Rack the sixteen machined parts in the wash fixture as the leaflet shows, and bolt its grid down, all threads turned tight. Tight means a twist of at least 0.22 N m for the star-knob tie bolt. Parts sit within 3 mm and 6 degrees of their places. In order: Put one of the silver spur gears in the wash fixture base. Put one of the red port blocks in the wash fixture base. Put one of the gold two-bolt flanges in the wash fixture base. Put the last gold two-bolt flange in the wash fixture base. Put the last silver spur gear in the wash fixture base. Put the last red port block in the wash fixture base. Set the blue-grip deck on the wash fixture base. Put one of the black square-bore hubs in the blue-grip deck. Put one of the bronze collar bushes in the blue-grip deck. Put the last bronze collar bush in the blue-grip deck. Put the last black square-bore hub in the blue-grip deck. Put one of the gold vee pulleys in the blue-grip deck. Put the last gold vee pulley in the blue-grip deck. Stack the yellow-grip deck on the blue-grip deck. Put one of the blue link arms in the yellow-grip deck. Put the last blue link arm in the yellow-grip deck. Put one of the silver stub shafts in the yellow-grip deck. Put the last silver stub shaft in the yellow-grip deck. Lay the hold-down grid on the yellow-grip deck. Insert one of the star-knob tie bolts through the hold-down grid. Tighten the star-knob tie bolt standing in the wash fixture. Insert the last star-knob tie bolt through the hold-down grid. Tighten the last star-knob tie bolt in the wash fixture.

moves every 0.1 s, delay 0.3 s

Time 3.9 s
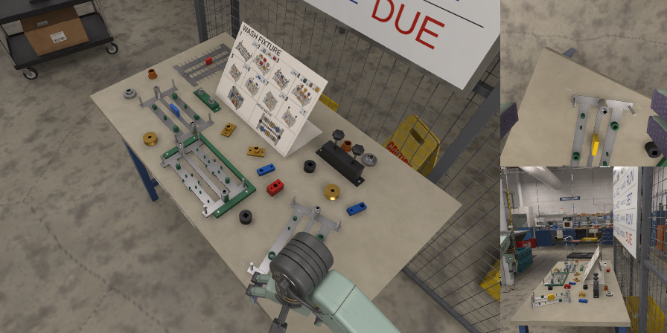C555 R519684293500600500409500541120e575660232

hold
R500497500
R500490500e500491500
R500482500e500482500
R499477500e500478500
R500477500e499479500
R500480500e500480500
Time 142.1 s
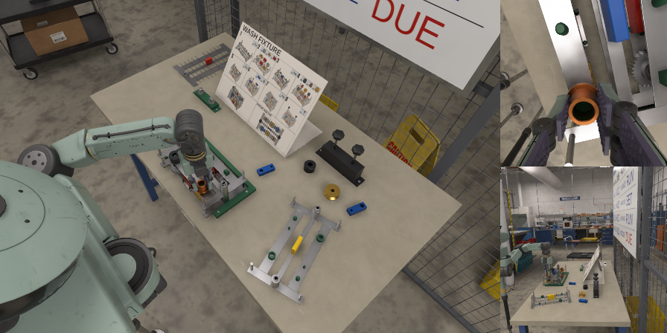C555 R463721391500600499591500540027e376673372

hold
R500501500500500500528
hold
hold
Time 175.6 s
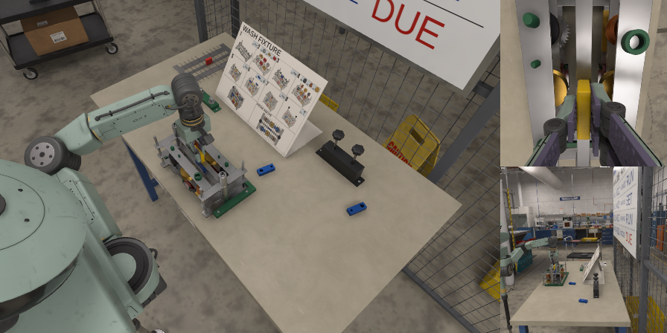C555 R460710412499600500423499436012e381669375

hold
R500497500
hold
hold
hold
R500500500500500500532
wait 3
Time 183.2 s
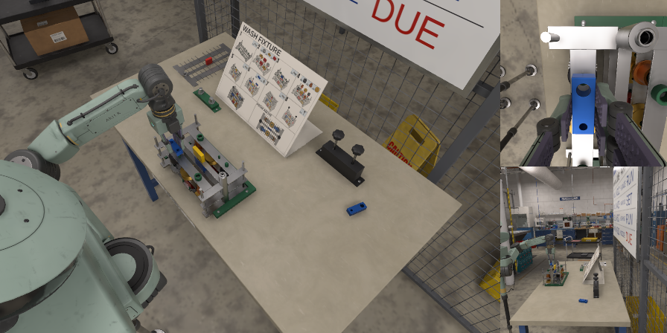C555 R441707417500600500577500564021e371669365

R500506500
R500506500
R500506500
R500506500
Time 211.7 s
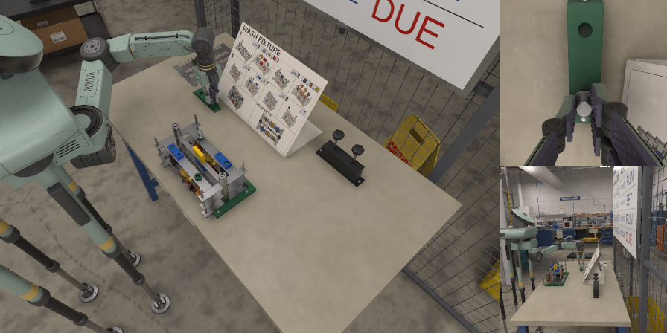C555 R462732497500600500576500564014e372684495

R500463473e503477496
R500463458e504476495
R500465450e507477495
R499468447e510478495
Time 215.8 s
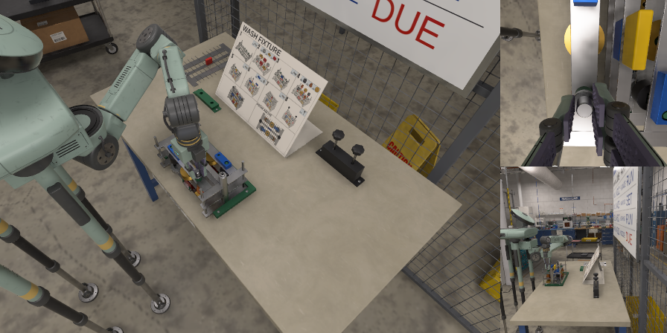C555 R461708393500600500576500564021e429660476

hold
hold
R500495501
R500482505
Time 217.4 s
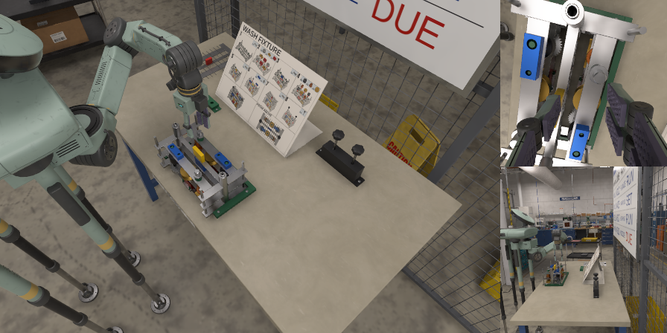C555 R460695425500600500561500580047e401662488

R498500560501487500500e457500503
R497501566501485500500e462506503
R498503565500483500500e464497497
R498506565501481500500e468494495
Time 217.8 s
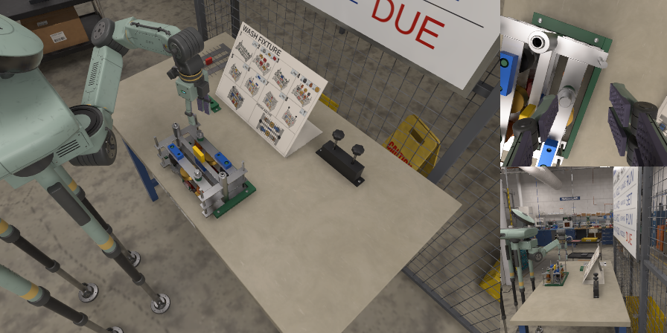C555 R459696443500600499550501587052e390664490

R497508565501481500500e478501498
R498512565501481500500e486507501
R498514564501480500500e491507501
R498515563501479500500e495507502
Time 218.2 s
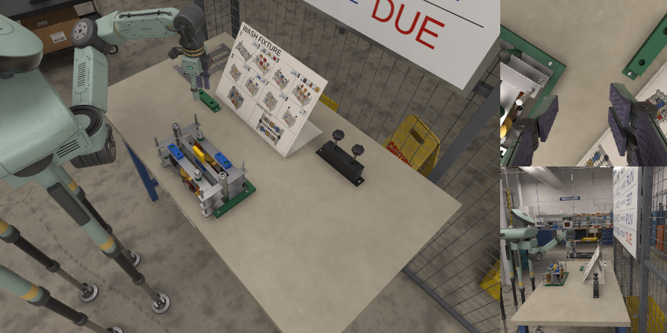C555 R458697471500600499526501597052e375663490

R498515563502479499500e500507503
R499516565502479499500e504507503
R499516565501479500500e511508504
R499515563501480500500e515507504
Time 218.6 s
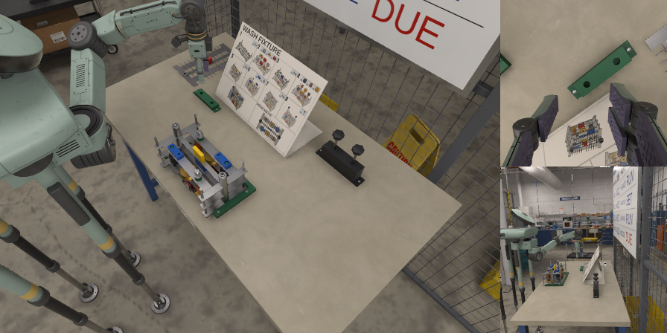C555 R457703500499600498495502600052e371667490

R499515563502481500500e519507504
R499515563502482500500e526508505
R499517563502484500500e531509504
R499521559502486500500e535511503
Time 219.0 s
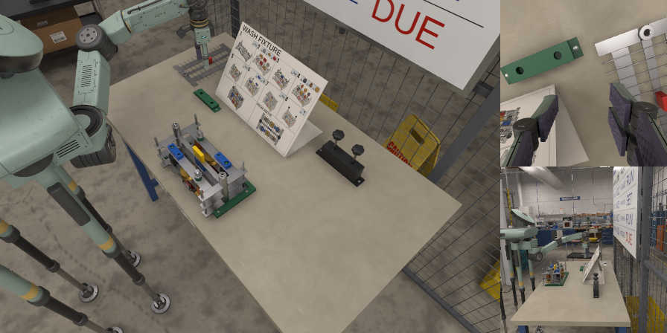C555 R456710528500600499465501594052e375670492

R500524553502487500500
R501528537502490500500
R502529518502494500500
R501520508
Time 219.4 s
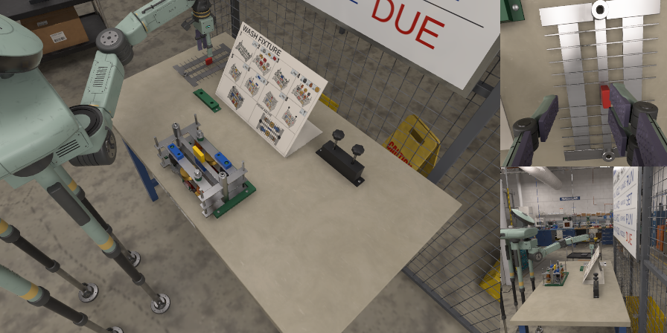C555 R454718555500600498444501583052e389675494

hold
hold
hold
hold
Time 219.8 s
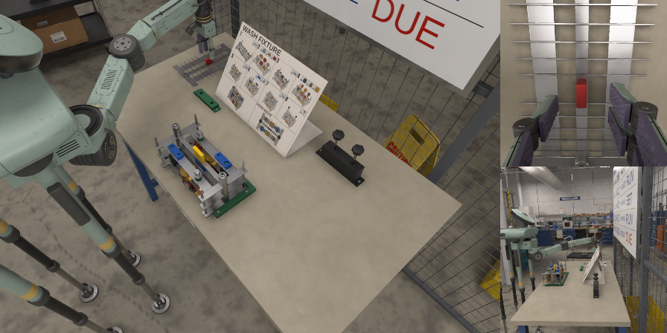C555 R454728563500600500437500578052e397681494

hold
R500510498500500500480
R500519497
R500522498
R500518499
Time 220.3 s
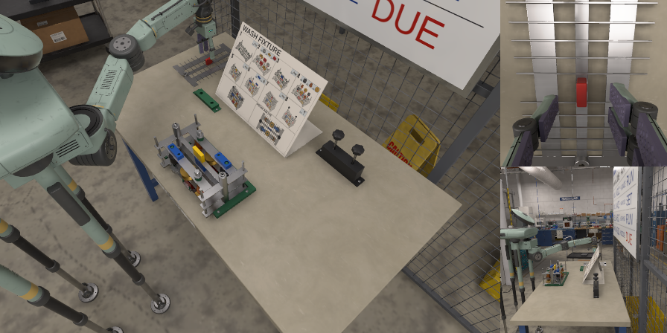C555 R454728563500600500437500578052e397681495

R500510500
R500503500
Re499496499
hold
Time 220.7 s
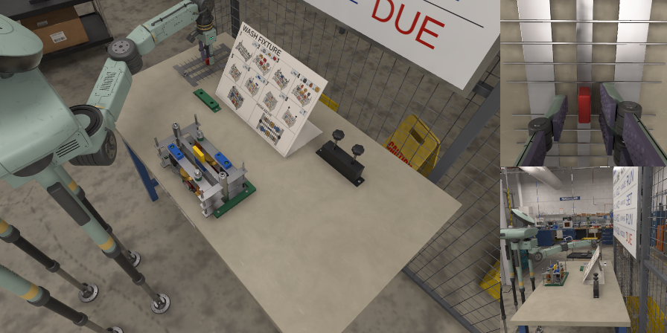C555 R455736562500600500437500578032e394685496

hold
R500500500500500500468
hold
hold
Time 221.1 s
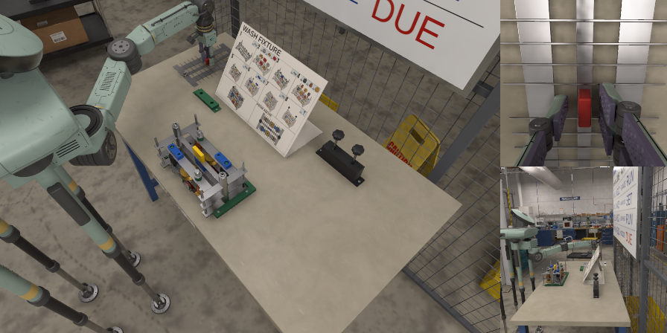C555 R455737562500600500437500578032e394685495

hold
hold
hold
hold
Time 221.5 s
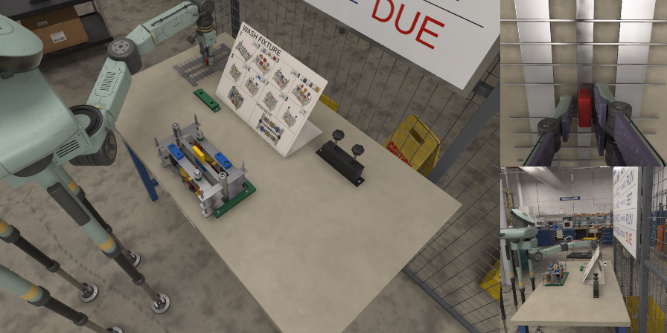C555 R455737562500600500437500578016e394685495

hold
R499498499
R495487495
R488474489500502500500
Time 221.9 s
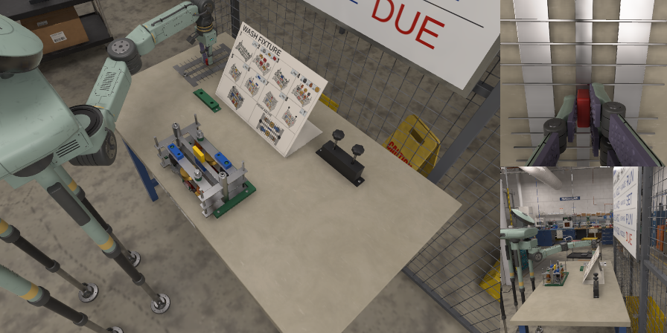C555 R454737562500600500437499578012e393685495

R479463481500506499500
R471458474499509500500
R468459470499511500500e455478492
R470461467499513500500e457479489
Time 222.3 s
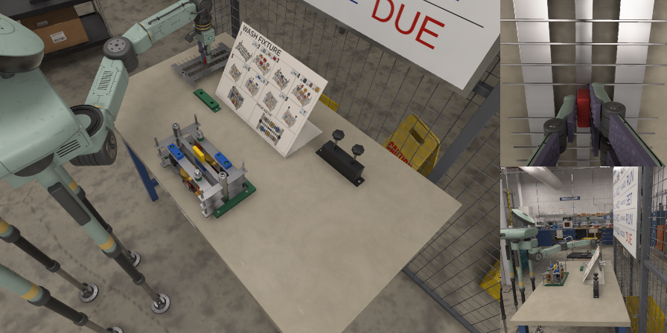C555 R452732559500600501438499579012e389682495

R474463462499514500500e462482488
R481465458499514500500e467484487
R490469453499515500500e474485488
R498473450499516501500e482487490
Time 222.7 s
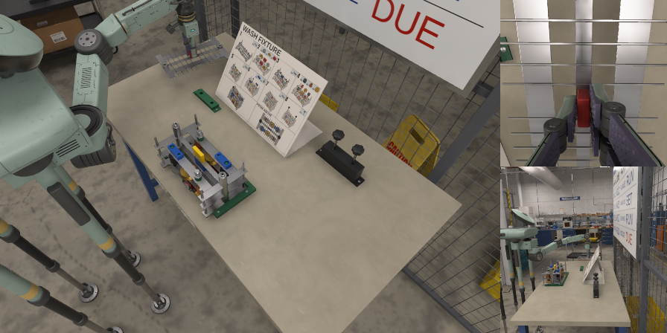C555 R439716547500600501452500588012e369674492

R506477447499516501500e489488492
R513480447499517500500e496491495
R515482448499517500500e502493498
R517483447499517500500e505492499
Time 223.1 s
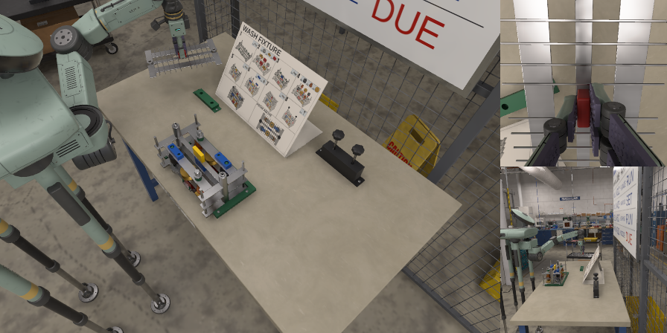C555 R434703527500600501473499596012e357668487

R517484447499517500500e509491500
R517484447499518500500e512491500
R518485447499518500500e515491501
R517486446499518500500e518491501
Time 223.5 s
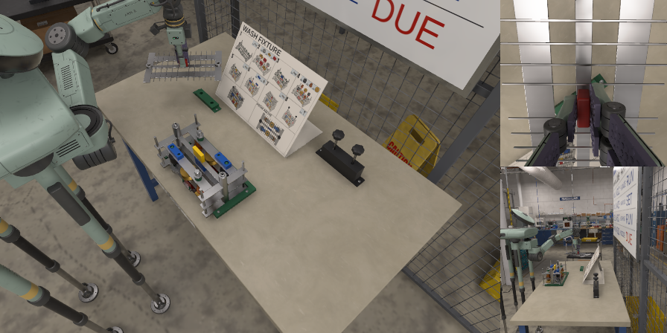C555 R440696504500600501499499600012e356664486

R516487445500518500500e520490501
R515489446500517499500e522490501
R515491446499516499500e524490501
R514493445499516500500e528490500
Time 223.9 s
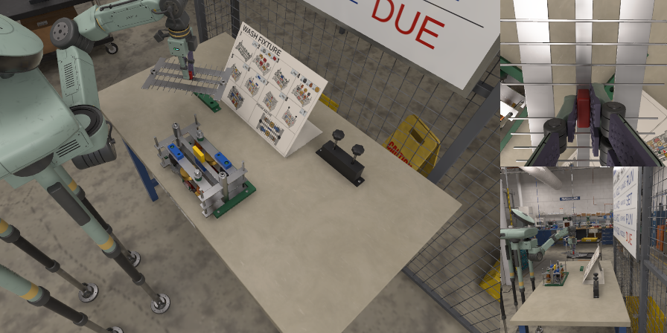C555 R447691480500600500526500597012e363660486

R513495444499516500500e530489498
R512497443499515500500e531488497
R511498443499514500500e538493498
R510500444499514500500e546501500
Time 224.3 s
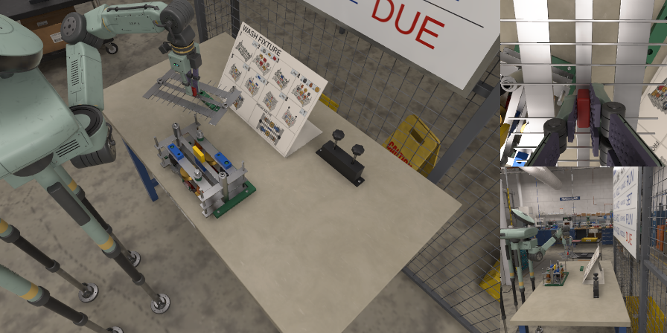C555 R454688456500600501549499587012e373655486

R509505445499513500500e547502498
R507509448499511500500e549506497
R504514457499508499500e540508497
R502516471499506499500e525506497
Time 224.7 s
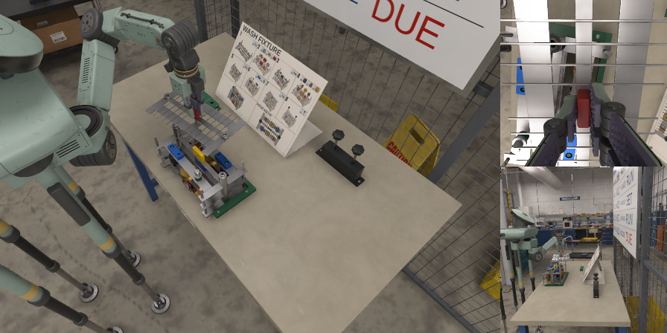C555 R458688431500600501567500574012e390652485

R500510486e511503499
R500501495499501500500e504501500
Re501500500
hold
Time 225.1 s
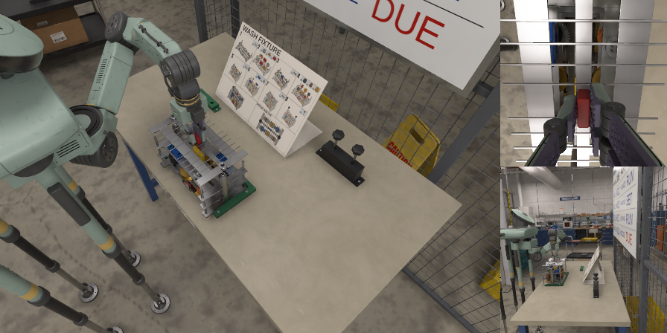C555 R460695414500600501576499565012e406654483

R500498500
R500500500
R500503500
R500504501499501500500
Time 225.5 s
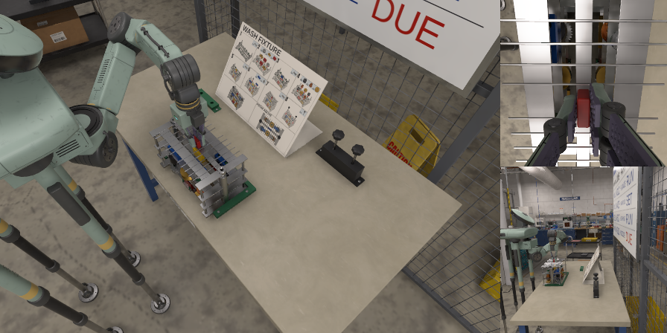C555 R460696412500600500577500564012e407655483

R500503501
R500503500
R500503499
R500503500
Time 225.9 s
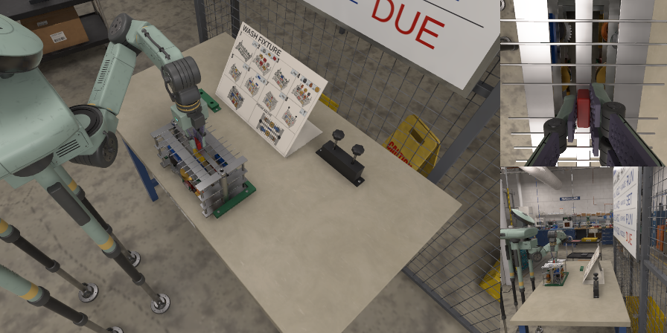C555 R460698413500600499577500563012e408656484

R500502500
hold
hold
R500498500
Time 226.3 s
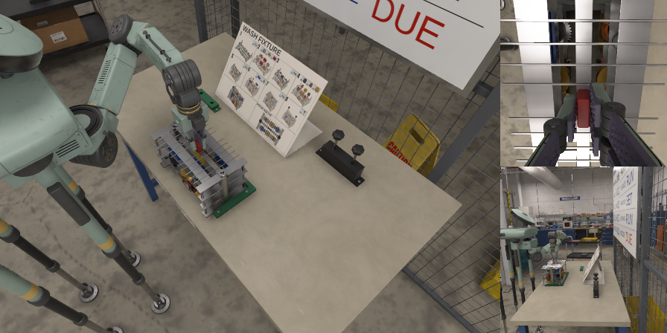C555 R460700413500600499577500564012e408657484

hold
hold
hold
R500500500500500500532
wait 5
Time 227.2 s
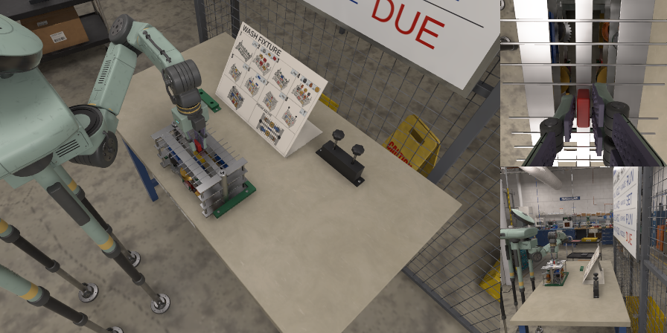C555 R460700413500600499577500564021e408657484

hold
hold
R500496500
R500487500
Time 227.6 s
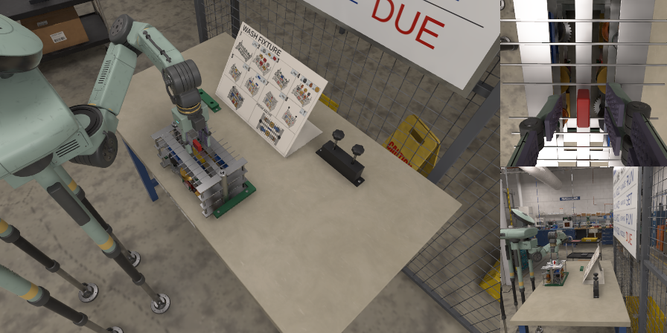C555 R460700413500600499577500564044e408657484

R500479500
R500477499
R500481500501500500500
R500491500
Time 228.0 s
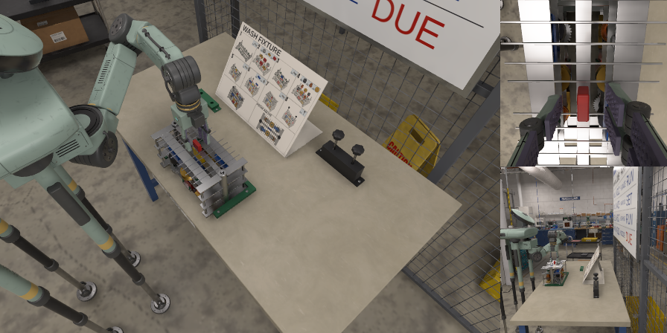C555 R460696413500600499577500564044e408656484

hold
R500500500
hold
B500499500
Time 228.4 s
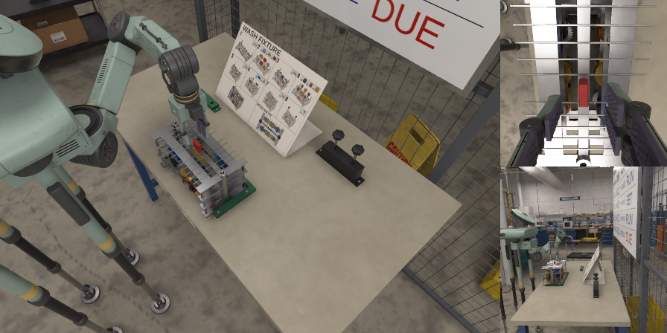C555 R460689413500600500577500564044e408653482

B502494500
B504487500
B506479499
B508472499
B510467499
B511464500
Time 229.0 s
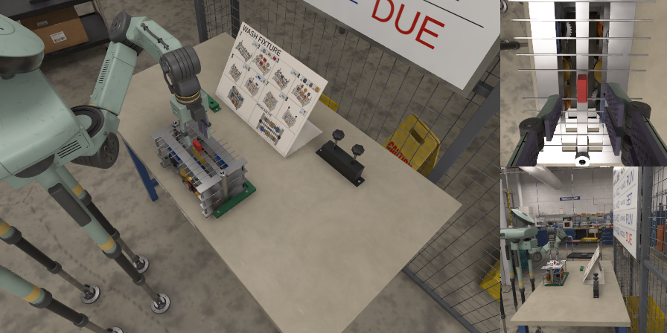C555 R462689411500600500577500564044e411653481

B511463499
B511463499
B511464499
B509468500
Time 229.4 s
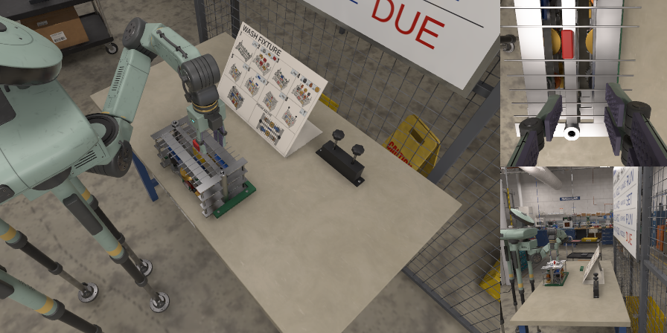C555 R475689403500600500577500563044e423653473

B508474500
B506480500
B504487499
hold
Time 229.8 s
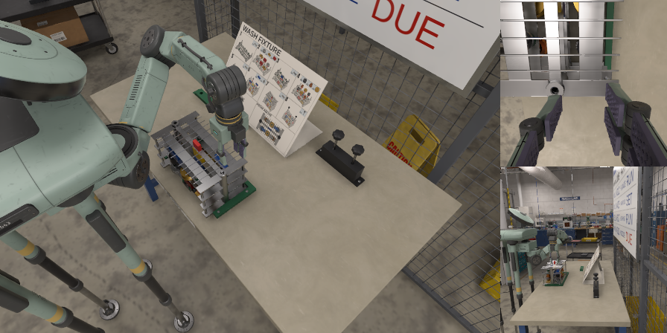C555 R489690393500600500578500563044e437653464

hold
hold
hold
hold
